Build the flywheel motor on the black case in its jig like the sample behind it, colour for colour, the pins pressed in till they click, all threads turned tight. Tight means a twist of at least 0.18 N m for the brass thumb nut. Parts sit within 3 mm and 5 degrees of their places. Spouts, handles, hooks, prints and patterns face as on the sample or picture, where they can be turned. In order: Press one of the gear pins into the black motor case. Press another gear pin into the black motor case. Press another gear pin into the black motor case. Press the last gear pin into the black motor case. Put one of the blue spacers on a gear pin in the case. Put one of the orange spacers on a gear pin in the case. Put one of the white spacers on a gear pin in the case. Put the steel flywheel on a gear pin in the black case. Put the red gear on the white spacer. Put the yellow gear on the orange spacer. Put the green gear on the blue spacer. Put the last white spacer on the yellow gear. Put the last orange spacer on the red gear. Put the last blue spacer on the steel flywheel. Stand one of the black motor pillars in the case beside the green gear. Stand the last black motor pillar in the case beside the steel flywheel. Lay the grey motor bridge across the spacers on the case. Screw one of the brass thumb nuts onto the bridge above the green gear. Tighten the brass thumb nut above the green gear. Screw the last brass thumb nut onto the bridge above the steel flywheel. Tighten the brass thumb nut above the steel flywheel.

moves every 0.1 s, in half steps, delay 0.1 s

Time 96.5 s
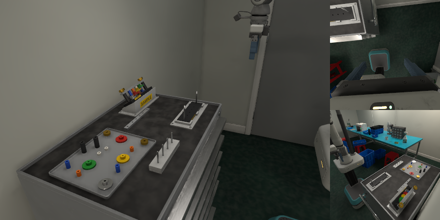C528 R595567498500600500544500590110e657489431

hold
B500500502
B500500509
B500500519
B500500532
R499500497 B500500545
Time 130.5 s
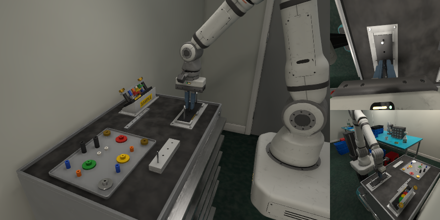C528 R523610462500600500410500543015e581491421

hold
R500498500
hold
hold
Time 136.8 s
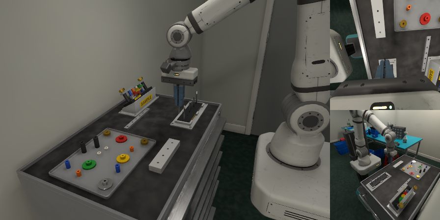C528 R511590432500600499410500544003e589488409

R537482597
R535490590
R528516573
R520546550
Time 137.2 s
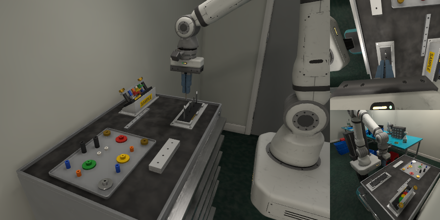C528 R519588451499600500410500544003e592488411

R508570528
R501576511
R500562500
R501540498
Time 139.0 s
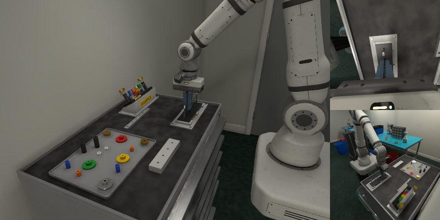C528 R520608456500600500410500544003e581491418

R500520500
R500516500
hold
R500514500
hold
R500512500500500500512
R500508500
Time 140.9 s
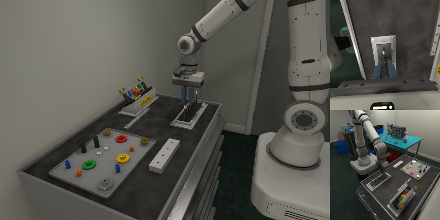C528 R519600455500600500410499544015e585490416

R447468429
R436492417
R434508415
R435518413
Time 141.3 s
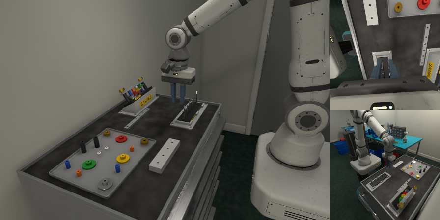C528 R508595440500600501410500544020e585489412

R433522412
R433522412
R433520412
R433520412
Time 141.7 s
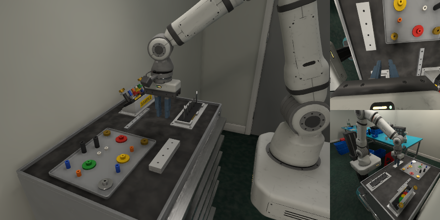C528 R494599422500600501410500544020e574492410

R433522412
R433522412
R435522413
R435522413
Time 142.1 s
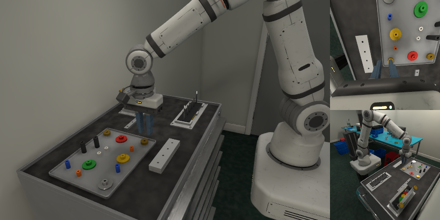C528 R479603403500600501410500544020e561497405

R435522413
R439522418
R447524429
R461522450
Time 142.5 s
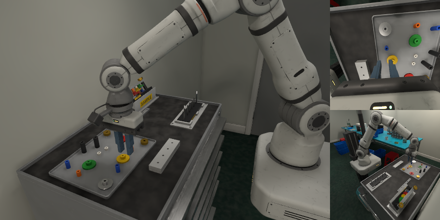C528 R466607386500600501410500544020e548504397

R477518472
R491510489
hold
hold
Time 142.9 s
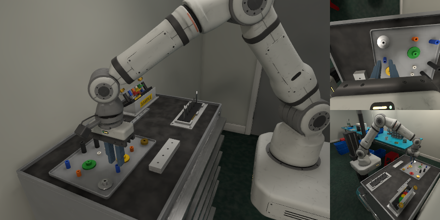C528 R461611380500600500410500544020e543509394

hold
R502512501
R502522501
R500526500
R500520500
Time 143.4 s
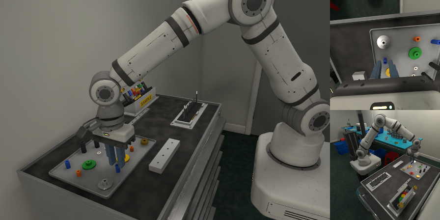C528 R462613380500600500410500544020e542510394

R500512500
R500504500
hold
R500500500500500500480
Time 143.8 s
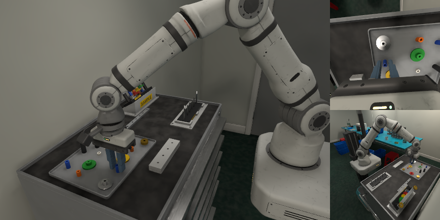C528 R462616380500600500410500544020e541511393

hold
hold
hold
hold
hold
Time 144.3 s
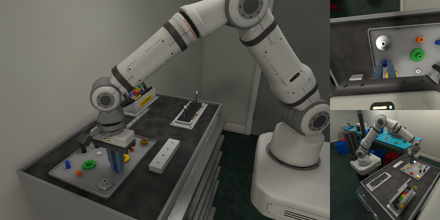C528 R462616380500600500410500544012e541511393

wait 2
R502484501
R505470506
R519458527
R537458551
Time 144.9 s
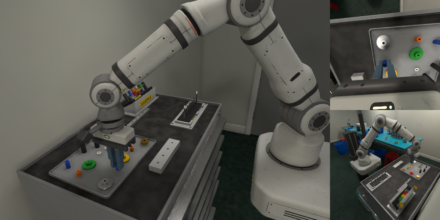C528 R462613380500600500410499544011e542509394

R552462570
R557470580
R559476585
R559480587
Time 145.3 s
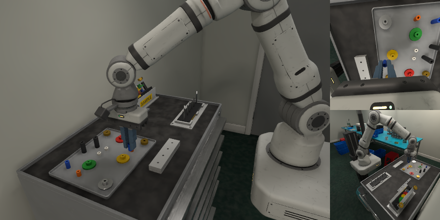C528 R472605394499600500410499544011e553501400

R561482586
R561482586
R559482585
R559482585
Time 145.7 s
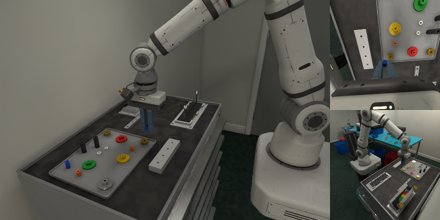C528 R485601412499600500410499544011e565495407

R559482585
R561482586
R561482588
R559480587
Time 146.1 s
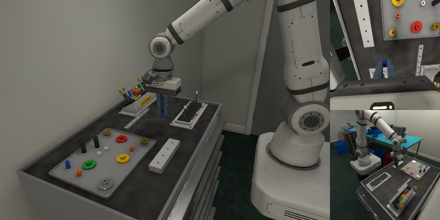C528 R498598430499600500410499544011e575492412

R559480585
R559482585
R561484586
R559484587
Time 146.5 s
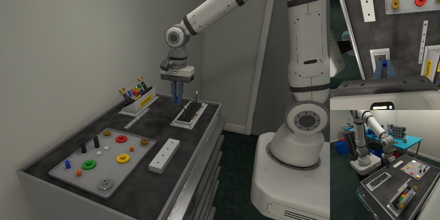C528 R511594448499600500410499544011e584490414

R559488587
R559498587
R552518577
R540534560
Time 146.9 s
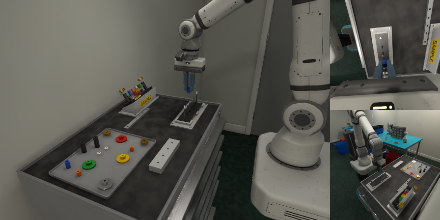C528 R524592466499600500410500544011e589489417

R522538536
R510530516
R503516503
R500506500
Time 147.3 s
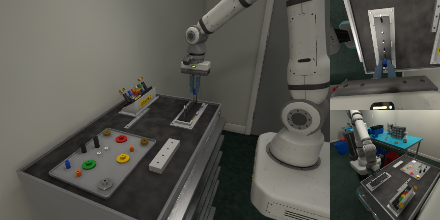C528 R530599475500600500410500544011e587490421

hold
hold
hold
R500502500
R498506499
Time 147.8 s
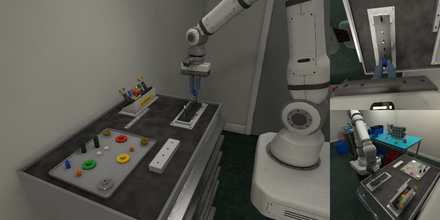C528 R530599475500600500410500544011e586490421

R498510499
R498510499
R500510500
R500510500
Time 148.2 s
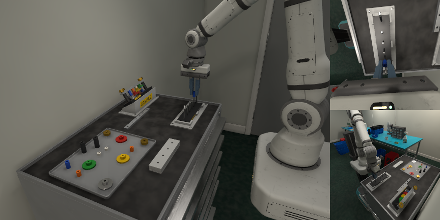C528 R529601475500600500410500544011e585491422

R500512500
R500512500
R500512500
R500512500
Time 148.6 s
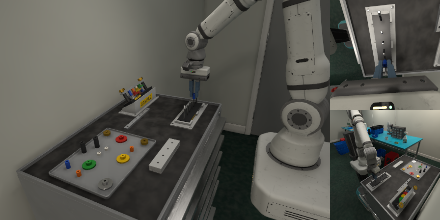C528 R529604475500600500410500544011e584491423

R501510498
R500510500
R500510500
R500512500
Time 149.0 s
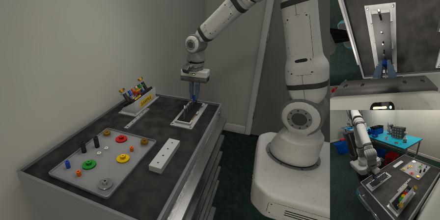C528 R529606475500600500410500544011e583491424

R500512500
R502510501
R502510501
R500512500
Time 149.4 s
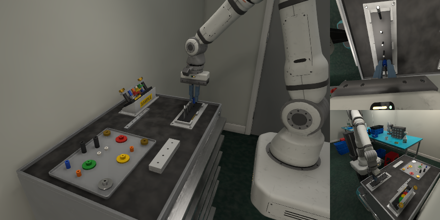C528 R529608475500600500410500544011e582492425

R500512500
R500512500
R500510500
R500510500
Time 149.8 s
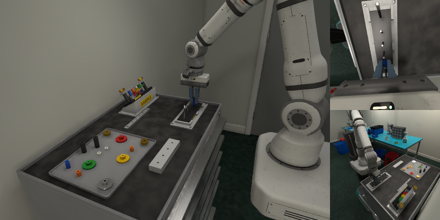C528 R529611475500600500410500544011e581492426

R500508500
R500506500
hold
hold
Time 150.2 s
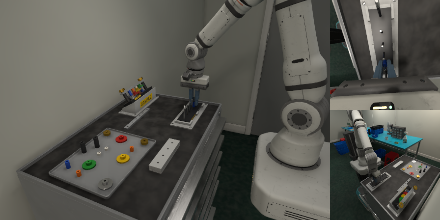C528 R529613475500600500410500544011e580493427

R500500500500500500510
R500500500500500500509
hold
hold
hold
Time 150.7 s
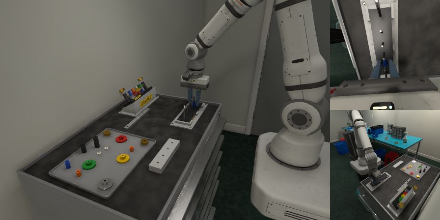C528 R529613475500600500410500544020e580493427

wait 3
R500484500
R499464497
R491436489
R482418476
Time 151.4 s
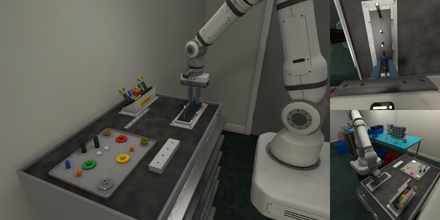C528 R529609475500600500410500544020e582492426

R465422456
R450442438
R437474426
R431498420
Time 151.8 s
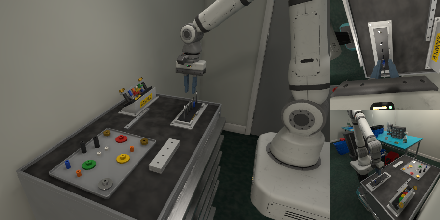C528 R522594466500600501410499544020e587490418

R431516418
R431524418
R432528416
R431526418
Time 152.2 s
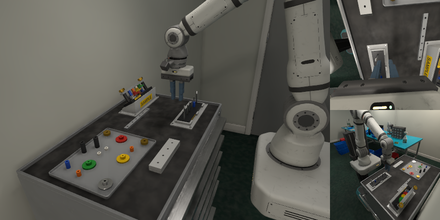C528 R508596449500600501410500544020e580491416

R431528418
R431528418
R431528418
R431526418
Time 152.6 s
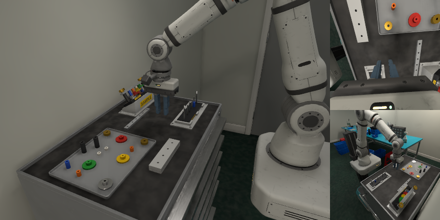C528 R493601432500600501410500544020e569494413

R431526418
R431528418
R436530424
R445530433
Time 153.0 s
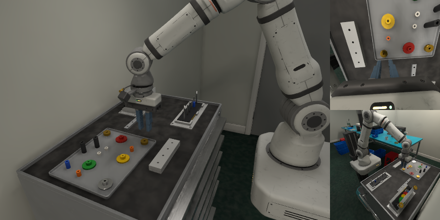C528 R478607415500600501410500544020e556499408

R462524455
R479518475
R491510489
hold
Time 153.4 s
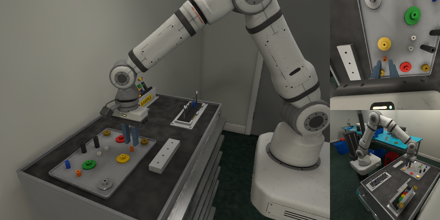C528 R469612404500600501410500544020e548504404

hold
hold
hold
hold
R502510501
